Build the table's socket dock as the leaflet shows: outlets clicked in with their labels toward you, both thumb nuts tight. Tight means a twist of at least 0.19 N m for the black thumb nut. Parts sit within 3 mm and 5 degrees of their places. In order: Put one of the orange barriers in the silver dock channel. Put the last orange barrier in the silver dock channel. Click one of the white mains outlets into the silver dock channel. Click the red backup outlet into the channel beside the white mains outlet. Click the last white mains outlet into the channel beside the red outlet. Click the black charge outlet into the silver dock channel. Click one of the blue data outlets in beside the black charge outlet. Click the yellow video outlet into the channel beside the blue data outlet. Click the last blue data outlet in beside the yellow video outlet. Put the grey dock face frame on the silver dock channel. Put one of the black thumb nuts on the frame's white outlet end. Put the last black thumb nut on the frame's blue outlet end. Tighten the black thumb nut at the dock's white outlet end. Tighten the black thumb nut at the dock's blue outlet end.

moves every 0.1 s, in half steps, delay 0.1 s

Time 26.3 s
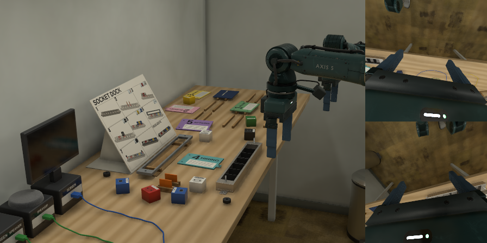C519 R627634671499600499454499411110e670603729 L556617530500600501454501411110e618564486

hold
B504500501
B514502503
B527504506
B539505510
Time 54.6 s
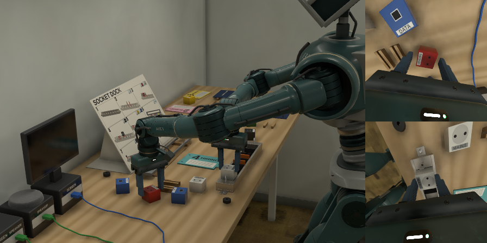C519 R535677634499600501407499538043e568621702 L472685613500600500420500440066e518609556

hold
hold
hold
R500502500 L500500500500500500460
R500508500 L500500500500500500460
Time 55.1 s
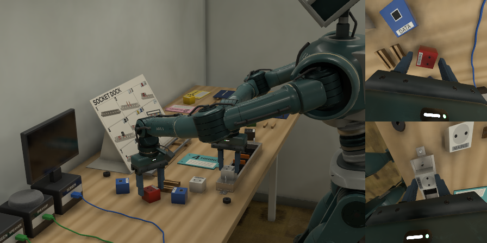C519 R535677634499600501407499538043e568621702 L472685613500600500420500440065e518609556

R502512500 L500500500500500500460
R502510500 L500500500500500500460
R502512500 L500500500500500500460
R502516500498500498500 L500500500500500500490
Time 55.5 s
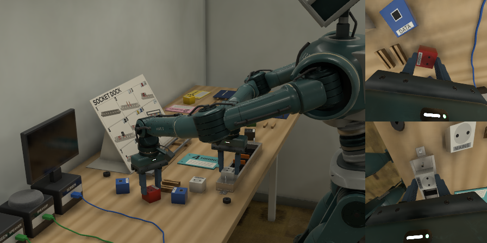C519 R535679634499600501407499538043e569622702 L472685613500600500420500440044e518609556

R502516500 L500500500500500500490
R502514500 L500500500500500500490
R502518500
R502522500
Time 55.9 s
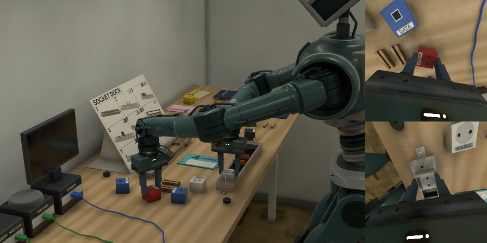C519 R535681634499600500407499538043e569622702 L472685613500600500420500440043e518609556

R502522500
R502520500
R502524500
R502528500
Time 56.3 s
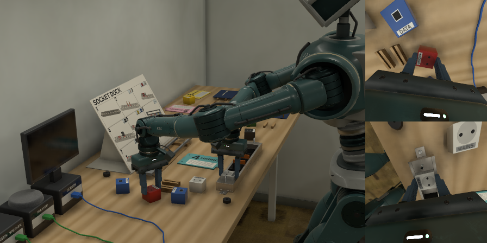C519 R535682634500600501407499538043e569623701 L472684613500600500420500440043e518609556

R500500500500500500500
hold
hold
hold
